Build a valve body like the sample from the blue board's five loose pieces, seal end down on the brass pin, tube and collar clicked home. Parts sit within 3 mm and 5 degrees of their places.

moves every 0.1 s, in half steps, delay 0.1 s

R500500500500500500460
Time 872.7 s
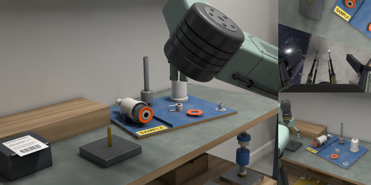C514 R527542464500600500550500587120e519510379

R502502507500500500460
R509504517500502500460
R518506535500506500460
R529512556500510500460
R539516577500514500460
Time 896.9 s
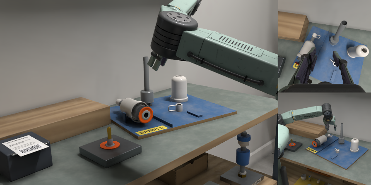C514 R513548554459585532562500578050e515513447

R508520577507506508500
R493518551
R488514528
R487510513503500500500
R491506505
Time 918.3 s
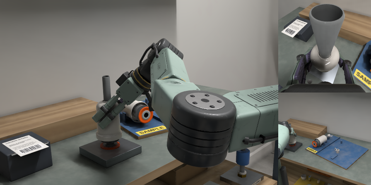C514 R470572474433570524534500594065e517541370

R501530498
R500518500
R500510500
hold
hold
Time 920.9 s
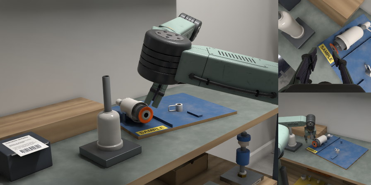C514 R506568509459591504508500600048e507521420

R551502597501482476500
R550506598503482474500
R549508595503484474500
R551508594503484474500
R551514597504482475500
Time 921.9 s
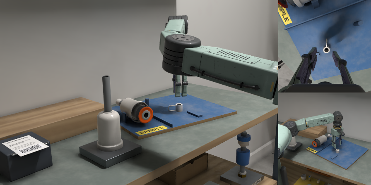C514 R531577557500600499479501598048e523529469

R499516502
hold
hold
hold
R500508500
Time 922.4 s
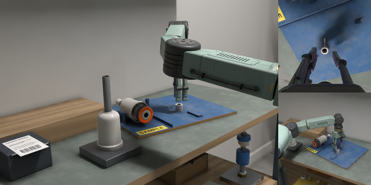C514 R532581559500600500479500598048e523531469

R500520500
R500530500
R500536500
R498532499
R498522499
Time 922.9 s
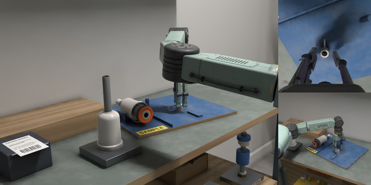C514 R532588558500600500479500598048e522533469

R500510500
hold
hold
R500500500500500500460
R500500500500500500460
R500500500500500500460
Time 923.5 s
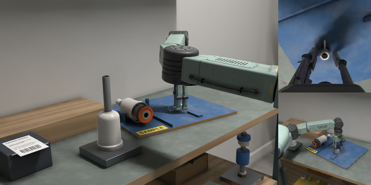C514 R532590558500600500479500598047e522535469

R500500500500500500460
R500500500500500500466
hold
hold
hold
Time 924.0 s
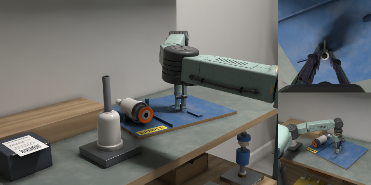C514 R532590558500600500479500598025e522535469

R500498500
R500490500
R500478500
R500464500
R500454500
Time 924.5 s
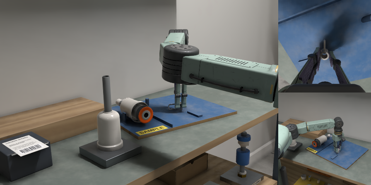C514 R532587558500600500479500598025e522534469

R500462500
R500476500
R500486500
hold
R500498500
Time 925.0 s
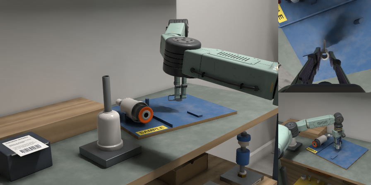C514 R531579558500600500479500598025e523529469

hold
hold
R500494500500494500500
R497484498500486500500
R492474488500472500500
R485466480500460500500
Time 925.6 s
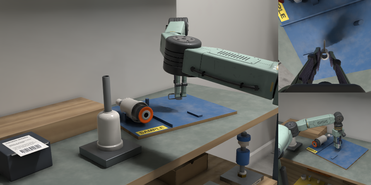C514 R531577558500600500474500597025e523528469

R478460470500448500500
R471458459500440500500
R468462457500440500500
R466464453498438499500
R466468453498438499500e481486459
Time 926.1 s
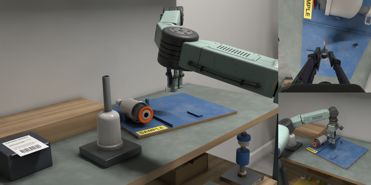C514 R525566549500600501431499572025e519522460

R466470453498438499500
R464470451498438499500
R464470451500438500500
R464472451500436500500
R464472451498438499500
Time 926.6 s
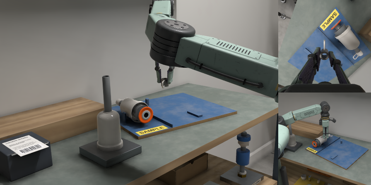C514 R515558536500600500402500521025e514517447

R463470450498436499500
R463472450500436500500
R464472449500438500500
R464472451498438499500
R464472451498438499500
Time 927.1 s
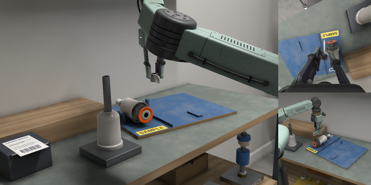C514 R506550522500600501408501462025e512511434

R463472450497438500500
R464472451500438500500
R464470451500436500500
R463472450500436500500
R463472450498438499500
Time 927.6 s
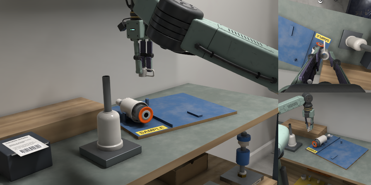C514 R496542508500600501446501416025e513505422

R463472450498438499500
R466472453499440502500
R464472451499438502500
R463472450500436500500e502496471
R464474451500438500500e497508475
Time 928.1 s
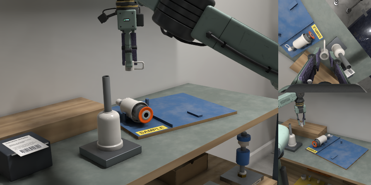C514 R486534494500600500503500400025e517498413

R463476450500438500500e503498474
R464478449500438500500
R463482447500440500500
R464492451500450500500
R470504458498464499500
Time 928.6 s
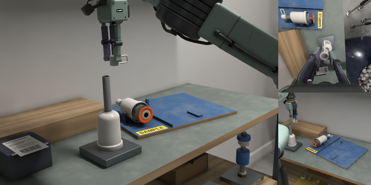C514 R476528480500600501558501419025e518497405

R480516471497480500500
R488522486
R495518493500500500500
R498510499
hold
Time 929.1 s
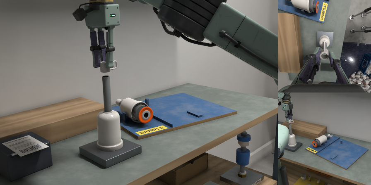C514 R471531473500600500571500430025e518498401

hold
hold
R500508500500502500500
R502516501
R500520500500502500500
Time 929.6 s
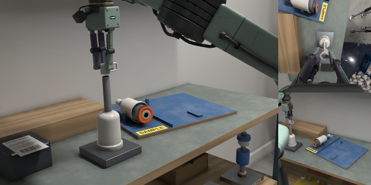C514 R471533474500600501571501429025e518498401

R500520500
R500524500
R500526500
R500524500
R500524500
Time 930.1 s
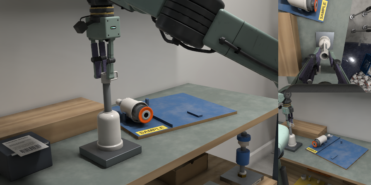C514 R471540474500600500570500429025e517501398

R500522500
R499526502
R497528500
R497524500
R497514500
R497502500
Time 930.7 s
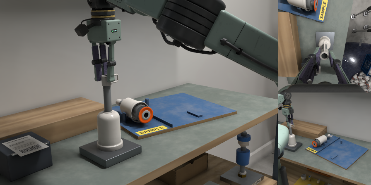C514 R471541474499600501570501429025e517501398

R500490500
R500480500
R502478501
R500488500
hold
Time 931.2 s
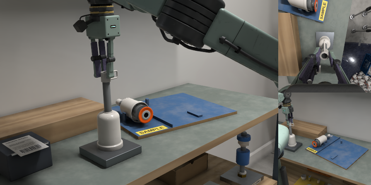C514 R471538474500600501570501429025e517500399

hold
hold
R500506500
R500512500
R500514500
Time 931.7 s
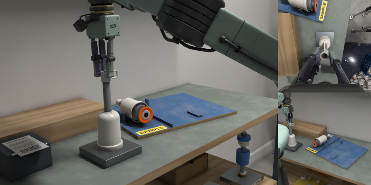C514 R471539474500600501570501429025e517500399

R500514500500500500521
R500508500
hold
hold
hold
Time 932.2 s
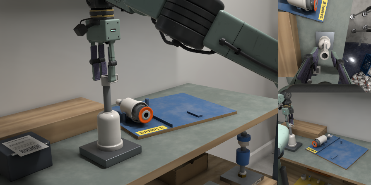C514 R471540474500600501570501429043e517501398

hold
R500498500
R500488500
R503474502
R514458511
R529448521e508482519
